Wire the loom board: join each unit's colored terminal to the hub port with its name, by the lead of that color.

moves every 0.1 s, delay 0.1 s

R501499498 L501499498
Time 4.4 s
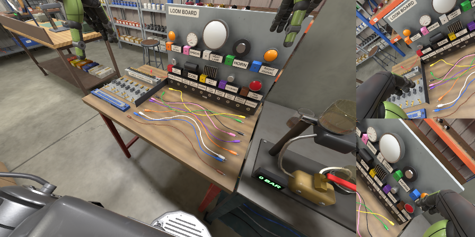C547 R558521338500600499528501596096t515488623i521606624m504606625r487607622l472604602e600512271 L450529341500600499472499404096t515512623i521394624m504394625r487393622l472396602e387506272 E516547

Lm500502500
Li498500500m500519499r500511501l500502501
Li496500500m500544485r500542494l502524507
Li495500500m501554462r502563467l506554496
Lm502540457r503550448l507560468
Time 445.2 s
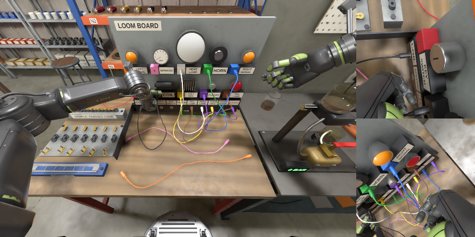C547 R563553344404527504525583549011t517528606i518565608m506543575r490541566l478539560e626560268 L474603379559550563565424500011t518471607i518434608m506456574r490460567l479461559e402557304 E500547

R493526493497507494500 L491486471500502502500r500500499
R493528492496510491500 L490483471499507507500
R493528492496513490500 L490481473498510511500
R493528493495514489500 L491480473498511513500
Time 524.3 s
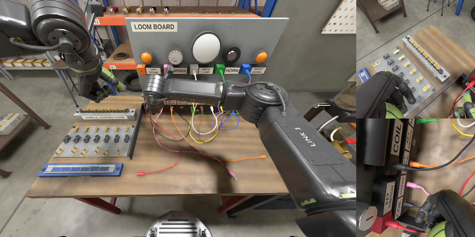C547 R465596368428541555554583509010t518529607i518566608m506543575r490540567l478540560e558552316 L452567335538588529592467481011t518471607i518434608m507456574r490460566l478461559e393512281 E500547

R532475474503484493500 L510527479497481503500
R538473475503485493500 L510527479497481503500
R542474478502486494500 L509525480497481503500
R544476481501488495500 L509524482497481503500
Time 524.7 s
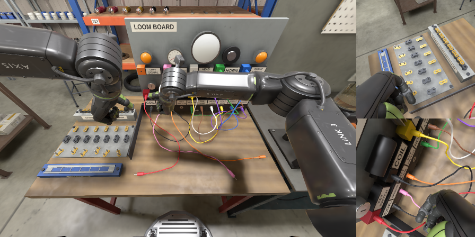C547 R479586356421547540559577526010t518529607i518566608m506543575r490540566l478540560e577545313 L455579326524590535595471509011t518471607i518434608m507456574r490460566l478461559e402511289 E500547

R546478484501490496500 L509523483497481503500e526499518
R548479485502491496500 L508523483497481503500
R548480486501492496500 L507521484498481503500
R548480488501493497500 L507521485498481503500
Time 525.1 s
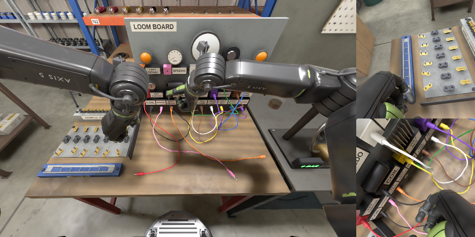C547 R498578349419551529559573536010t518529607i518566608m506543575r490540566l478540560e596541303 L458589319510593536590476536011t518471607i518434608m507456574r490460566l478461559e412511296 E500547

R549481489501494497500e541494468 L506520486497481503500
R549482489501495497500 L506520487497482503500
R548482490501495497500 L505519488497482503500
R548483491501495498500 L505518489497481503500
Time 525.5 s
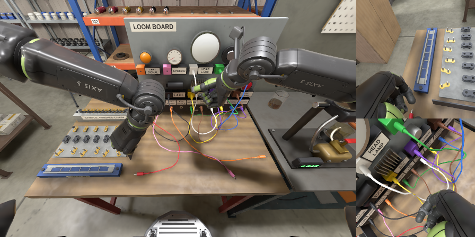C547 R519570344419554523558570542010t518529607i518566608m506543575r490540566l478540560e612540289 L460598314495594534577482561011t518471607i518434608m507456574r490460566l478461559e421516303 E500547

R549483491501495498500 L504518489498481503500
R549484491500495498500 L504517490498481503500
R546484492500496498500 L504516491497481503500
R542485493501497498500 L503516492497482503500
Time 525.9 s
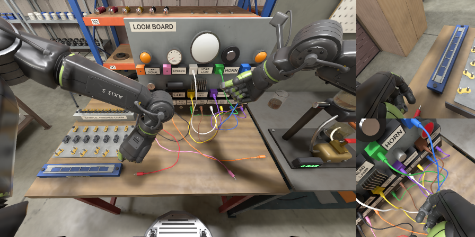C547 R541563341419555517556568547010t518529607i518566608m506543575r490540566l478540560e623543273 L461606309481594527557488581011t518471607i518434608m507456574r490460566l478461559e426522308 E500547

R536488494 L502516492498482503500e508512507
R530490495 L502516493498481503500e506511506
R523492496 L502515494498481503500
R516493497 L502514494497482502500
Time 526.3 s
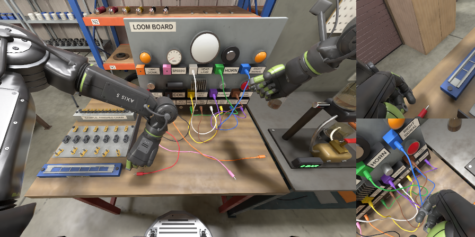C547 R556558339419556516556567548010t518529607i518566608m506543575r490540566l478540560e627544264 L462613306470594517533494594011t518471607i518434608m507456574r490460566l478461559e428527310 E500547

R507496498 L501514494497482502500
R501498499500500499500 L501514496498481503500
L501513497498482503500
L501514496498484503500e495520504
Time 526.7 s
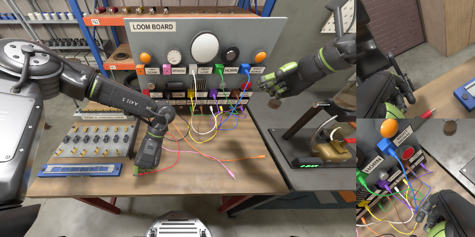C547 R559557338419557516556567548010t518529607i518566608m506543575r490540566l478540560e628545263 L463620304463593504506498600011t518471607i518434608m507456574r490460566l478461559e428533312 E500547

L501520495499490501500e493525504
L500526495e498525504
L500525496
L500518498
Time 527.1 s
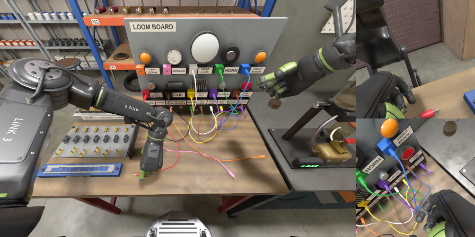C547 R559557338419557516557567548010t518529607i518566608m506543575r490540566l478540560e628545263 L464629302461592498494500600011t518471607i518434608m507456574r490460566l478461559e427543314 E500547

L500509499
hold
hold
hold
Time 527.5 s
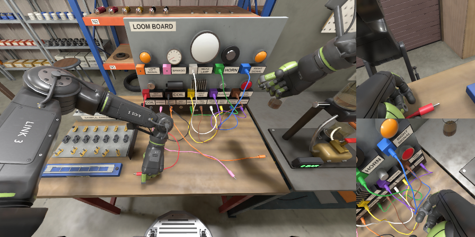C547 R559557338419557516557567548010t518529607i518566608m506543575r490540566l478540560e628544263 L464633302461592498494499600011t518471607i518434608m507456574r490460566l478461559e428545314 E500547

hold
hold
R498499499 L498499500
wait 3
L498499498
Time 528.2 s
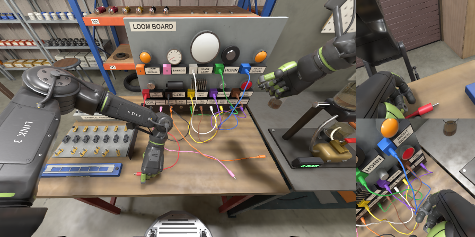C547 R559557338419557516557567548010t518529607i518566608m506543575r490540566l478540560e628544264 L464633302461592498494499600011t518471607i518434608m507456574r490460566l478461559e427545314 E500547

L496500497
L495501496
L495501496e494505499
Re500497499 L495501496e492506499
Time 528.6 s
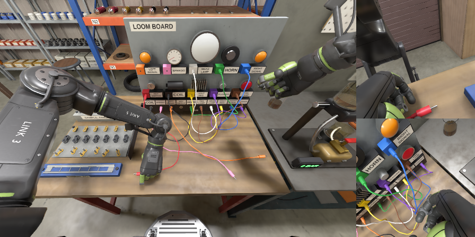C547 R559557338419557516557567548010t518529607i518566608m506543575r490540566l478540560e628544264 L462633301461592498494499600011t518471607i518434608m507456574r490460566l478461559e425545314 E500547

L494501496499501500500e492509499
L495502496e494506499
L497504497e498506500
R499498499 L499504498
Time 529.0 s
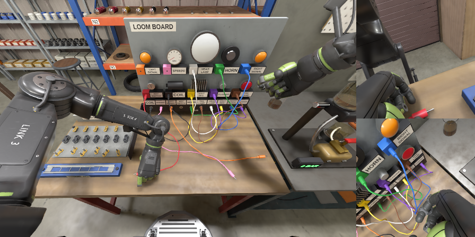C547 R559557338419557516557567548010t518529607i518566608m506543575r490540566l478540560e628544263 L461635300461592498495500600011t518471607i518434608m507456574r490460566l478461559e423548313 E500547

L500504500
L499505499
L499504499
L499505499
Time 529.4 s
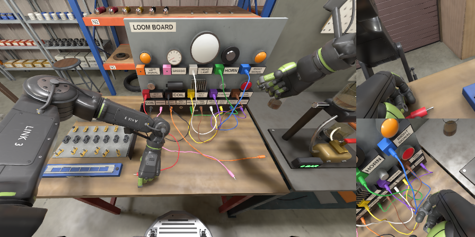C547 R559558338419557516557567548010t518529607i518566608m506543575r490540566l478540560e628544263 L460637300461592498495500600011t518471607i518434608m507456574r490460566l478461559e423550314 E500547

L499505499
L499505499
L499499499
hold
